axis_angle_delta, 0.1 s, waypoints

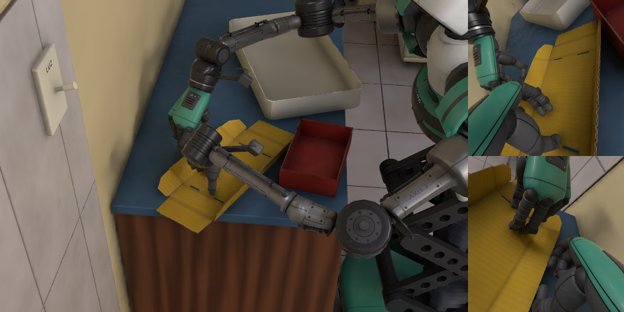R 625 -61 18, -3 -6 -100, 59 81 -7, 18, tips 17 22 106, 17 67 106, 6 43 74, -10 40 66, -21 39 59. L 586 57 18, 0 -4 -100, -1 100 -4, 36, tips 15 -18 125, 24 -69 125, 6 -69 125, -9 -40 66, -21 -39 60. Base. Camera 553 1113 981, -1 -76 -65, -100 2 -1

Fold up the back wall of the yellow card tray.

right position: -0.2 0.4 -0.5; rotation: -0.46 0.72 0.52 1.2; gripper: 1.9; thumb: 0.0 0.0 0.1; index: 0.0 0.2 0.1; middle: 0.0 0.0 0.0; ring: 0.0 0.0 0.0; little: 0.0 0.0 0.0
left position: 0.3 0.0 -1.3; rotation: -0.98 0.19 -0.08 0.8; gripper: 2.1; thumb: -0.7 -0.5 0.0; index: 0.0 0.1 0.0; middle: 0.0 0.0 0.0; ring: 0.0 0.0 0.0; little: 0.0 0.0 -0.1
base: 0.0 0.0 0.0
